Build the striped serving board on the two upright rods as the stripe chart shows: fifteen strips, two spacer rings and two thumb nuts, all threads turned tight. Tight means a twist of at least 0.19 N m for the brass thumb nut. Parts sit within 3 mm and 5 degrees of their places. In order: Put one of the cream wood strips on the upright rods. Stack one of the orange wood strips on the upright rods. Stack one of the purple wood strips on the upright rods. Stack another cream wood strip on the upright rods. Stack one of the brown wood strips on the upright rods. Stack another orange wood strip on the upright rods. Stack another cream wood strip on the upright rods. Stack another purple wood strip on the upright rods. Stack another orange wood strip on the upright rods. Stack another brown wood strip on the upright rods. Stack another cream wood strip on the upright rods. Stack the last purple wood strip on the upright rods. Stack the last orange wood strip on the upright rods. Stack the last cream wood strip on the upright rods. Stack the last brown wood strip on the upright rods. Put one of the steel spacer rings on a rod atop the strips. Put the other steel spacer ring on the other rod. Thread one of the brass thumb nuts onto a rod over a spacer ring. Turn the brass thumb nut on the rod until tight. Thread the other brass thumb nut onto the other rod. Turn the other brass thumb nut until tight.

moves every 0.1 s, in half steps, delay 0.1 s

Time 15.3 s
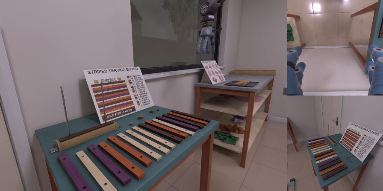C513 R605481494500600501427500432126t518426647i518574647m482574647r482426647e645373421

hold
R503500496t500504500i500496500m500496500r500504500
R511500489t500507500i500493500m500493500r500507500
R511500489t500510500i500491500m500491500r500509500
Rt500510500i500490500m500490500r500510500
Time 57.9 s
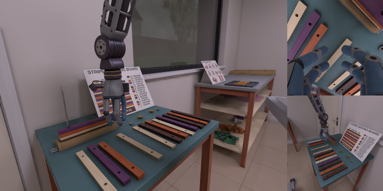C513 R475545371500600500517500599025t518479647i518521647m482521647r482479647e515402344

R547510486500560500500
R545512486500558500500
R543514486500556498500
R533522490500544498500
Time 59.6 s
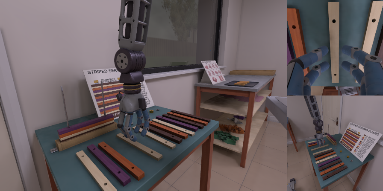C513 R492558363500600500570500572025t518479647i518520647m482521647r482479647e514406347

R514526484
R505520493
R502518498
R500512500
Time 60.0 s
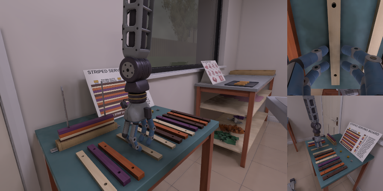C513 R494563360500600500570500572025t518479647i518520647m482521647r482479647e511409348

R500506500
Ri500501500
Rt500499500
hold
Rt500504500i500496500m500496500r500503500
Rt500505500i500495500m500495500r500505500
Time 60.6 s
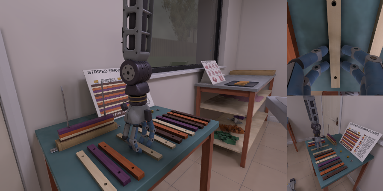C513 R494564360500600500570500572025t518479647i518521647m482521647r482479647e511410348

Rt500505500m500495500
Rt500504498i500494498m500494498r500506498
Rt500511495i500484493m500484493r500516493
Rt500517492i500475488m500475488r500525488
Rt500518492i500474488m500474488r500525488
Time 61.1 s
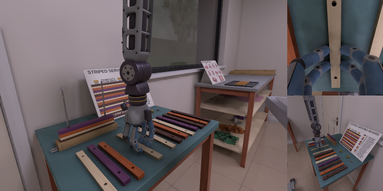C513 R494564360500600500570500572017t518484646i518517646m482516646r482484646e511410348

hold
hold
R500480500
R498456502500498500500
R487430506500486500500
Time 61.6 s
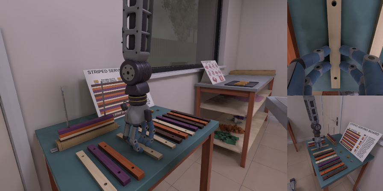C513 R494563360500600500570500572016t518484646i518516646m482516646r482484646e512409347

R474416514498470500500
R460410519498454500500
R452412522500444500500
R447414523500438500500
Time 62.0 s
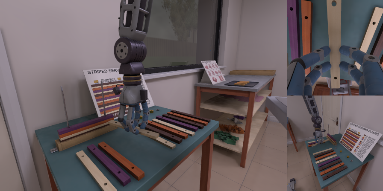C513 R490546363500600500554500584016t518484646i518516646m482516646r482484646e519397342

R447414525500438500500
R447414527500438500500
R447414525500438500500
R447414525498438500500
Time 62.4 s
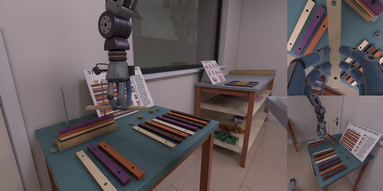C513 R478528368500600500511500599016t518484646i518516646m482516646r482484646e525389337

R447416525498440500500
R443418528500440500500
R436424533500438500500
R427442544500442500500
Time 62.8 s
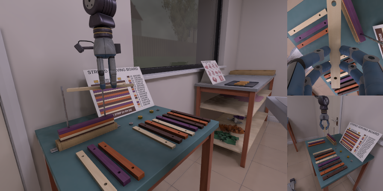C513 R465508374500600500461500592016t518484646i518516646m482516646r482484646e527387334

R420464551500450500500
R424492550500464500500
R437514545500476500500
R463528529
